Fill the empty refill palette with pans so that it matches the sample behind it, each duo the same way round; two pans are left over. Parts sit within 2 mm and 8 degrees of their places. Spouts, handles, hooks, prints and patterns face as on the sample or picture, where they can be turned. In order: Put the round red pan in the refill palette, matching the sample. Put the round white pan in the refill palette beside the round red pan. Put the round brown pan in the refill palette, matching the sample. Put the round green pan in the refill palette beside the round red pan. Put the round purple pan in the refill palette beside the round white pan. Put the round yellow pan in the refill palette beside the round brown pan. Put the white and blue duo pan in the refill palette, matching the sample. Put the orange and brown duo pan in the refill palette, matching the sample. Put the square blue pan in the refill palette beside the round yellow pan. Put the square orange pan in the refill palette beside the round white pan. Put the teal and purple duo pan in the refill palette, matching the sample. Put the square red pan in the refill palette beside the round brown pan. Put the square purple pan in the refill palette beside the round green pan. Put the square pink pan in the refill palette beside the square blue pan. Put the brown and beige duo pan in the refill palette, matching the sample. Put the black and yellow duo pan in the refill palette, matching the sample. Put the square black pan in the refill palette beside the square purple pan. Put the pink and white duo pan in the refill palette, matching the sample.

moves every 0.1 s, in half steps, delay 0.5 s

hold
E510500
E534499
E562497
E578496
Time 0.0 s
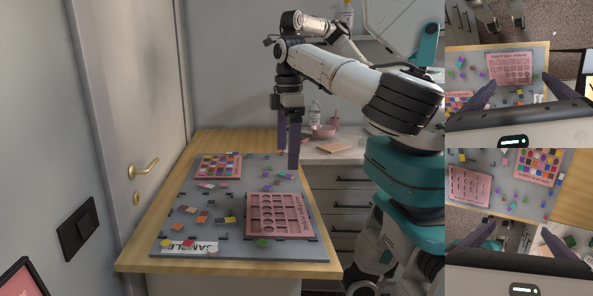C520 R558552513500600500501500600128e614495562 L538573424500600500499500400128e564524357

E572497
E547498
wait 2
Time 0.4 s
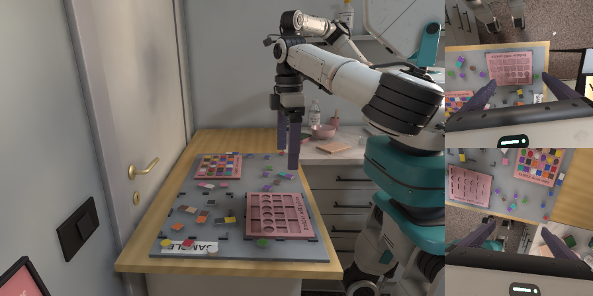C520 R558552513500600500501500600128e614495562 L538573424500600500499500400128e564524357

hold
hold
hold
hold
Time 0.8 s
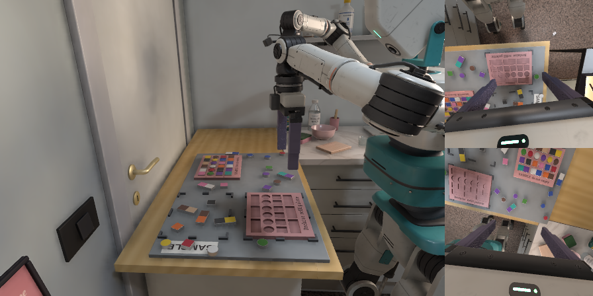C520 R558552513500600500501500600128e614495562 L538573424500600500499500400128e564524357

B502500499
B511500492
B525500481
B537499473
B539499472
B529499479
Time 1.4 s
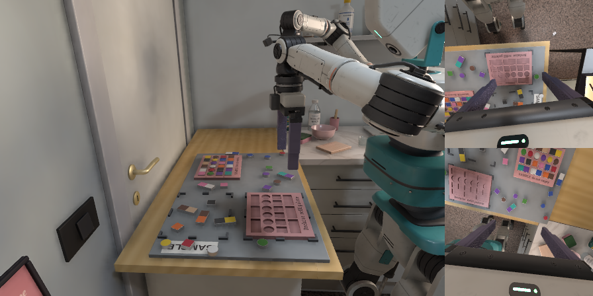C520 R558552513500600500501500600128e614495562 L537573424500600500499500400128e564524357

B513500490
hold
hold
hold
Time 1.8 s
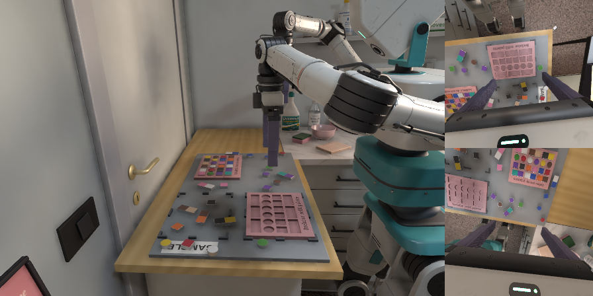C520 R550552518500600500507500600128e611495563 L524573431500600500493500400128e550524361

hold
hold
hold
hold
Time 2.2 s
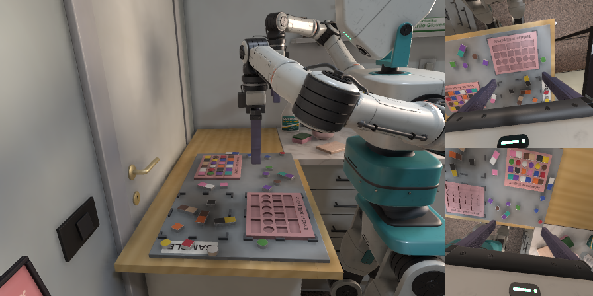C520 R548552521500600500510500600128e607495565 L519573435500600500490500400128e539524365

R500500504
R501500512
R502502522502502502500e515502505
R503502534504504504500e525500506
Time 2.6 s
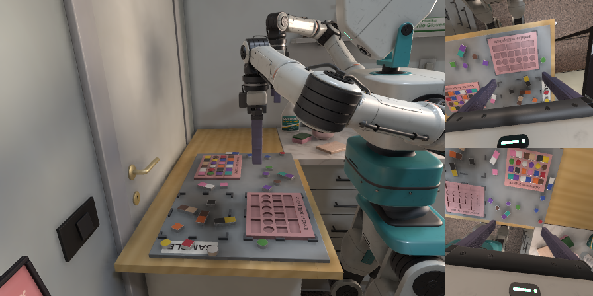C520 R547552521500600500510500600128e608495565 L519573435500600500491500400128e539524365

R506502546504504504500e531504509
R511504555504504504500e537510512
R514508563504504504500e544514516
R519510567504504504500e546516518
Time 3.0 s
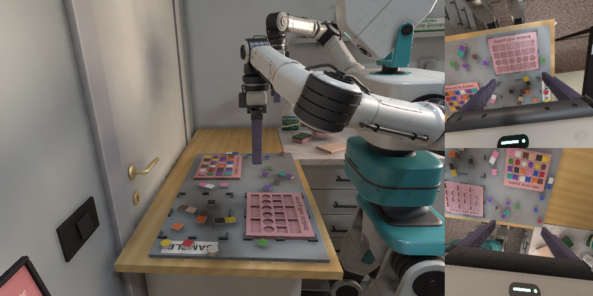C520 R548552524499600500511500599128e609496566 L519573435500600500491500400128e539524365

R523514570e548520517
R527520570504502502500e548528517
R531528567504500502500e548534519
R532534563502498500500e546538520
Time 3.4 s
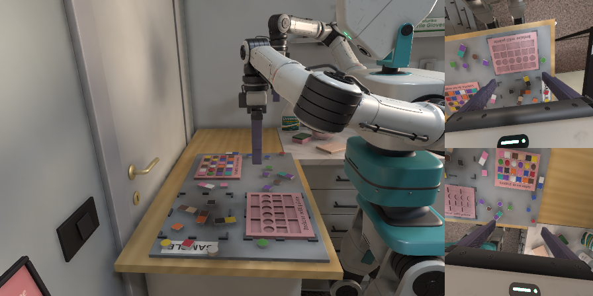C520 R550553535496600503514497599128e617498569 L519573435500600500491500400128e539524365

R532540557500496498500e542542518
R531546549498492498500e536548519
R526550538498488498500e530550519
R523554528498486496500
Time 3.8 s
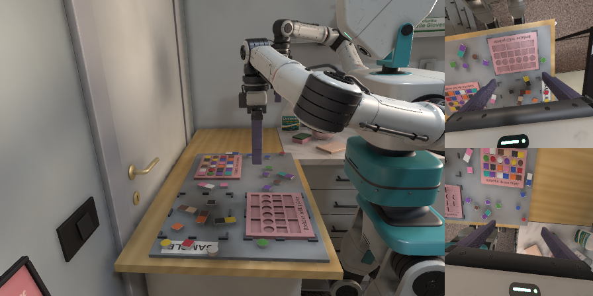C520 R555557549495600505515496599128e626503572 L519573435500600500491500400128e539524365

R520556518498482496500e513552515
R513556509498480496500e508554515
R508554503498478496500e499550514
R504552498500476496500e493550515
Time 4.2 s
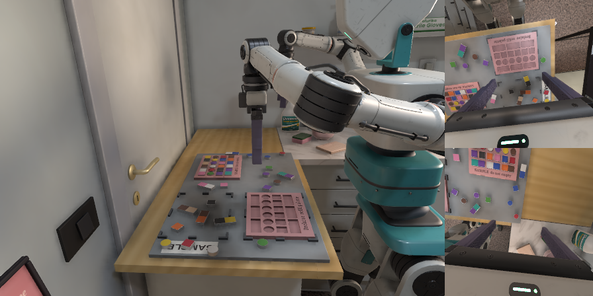C520 R562568561495600503509498600128e637516578 L519573435500600500490500400128e539524365

R499546490500476498500e491548513
R497540486500476498500e483540510
R495536486500476498500e483532508
R493530487500478498500e485528508
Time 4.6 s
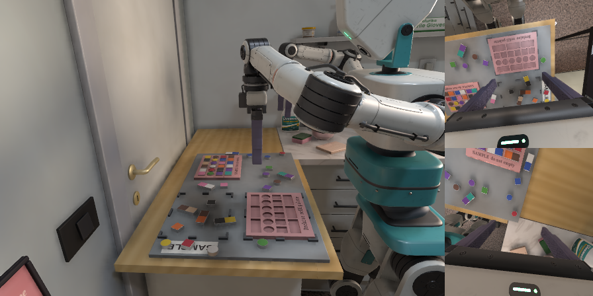C520 R565579564497600500496500600128e639525580 L519573435500600500491500400128e539525365

R493524487502480498500e480524506
R493520489502482500500e484516504
R495516490502486500500e488512503
R495510492502490500500e490510503
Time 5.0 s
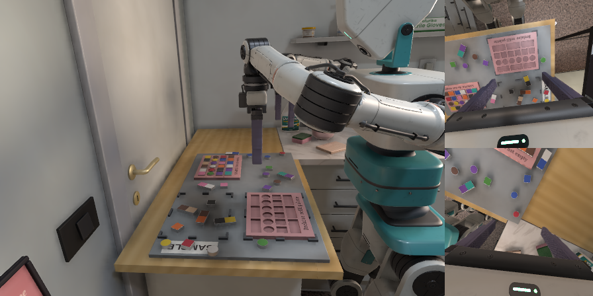C520 R565589562499600499477501597128e637535583 L519573435500600500491500400128e539524365

R497506494500494500500
hold
hold
R500514500
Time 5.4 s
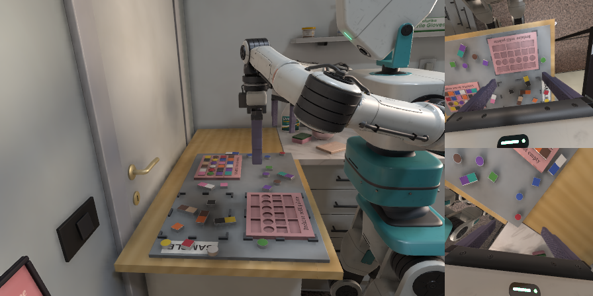C520 R563594559500600500462500592128e633541584 L519573435500600500491500400128e539524365

R500530500
R502542502
R502546500500500500460
R500548500500500500460
